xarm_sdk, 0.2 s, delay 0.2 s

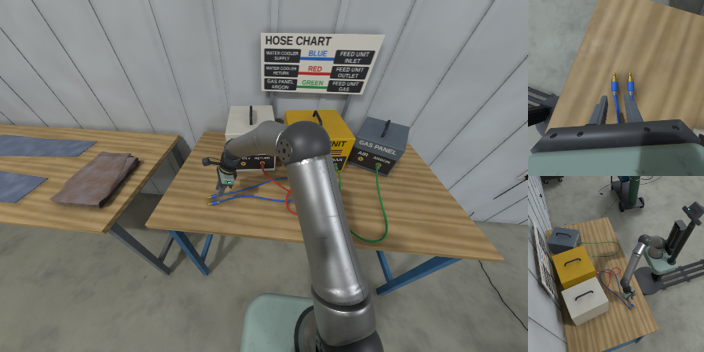R 487 405 921, -17 38 -91, 91 42 0, 30. Camera 13 159 1515, 70 7 -71, 10 -99 0
arm.set_servo_cartesian([486.5, 404.6, 921.0, 179.7, -24.9, 114.8])
arm.set_gripper_position(228)

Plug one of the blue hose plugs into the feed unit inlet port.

arm.set_servo_cartesian([483.6, 407.3, 919.4, 180.2, -25.0, 115.5])
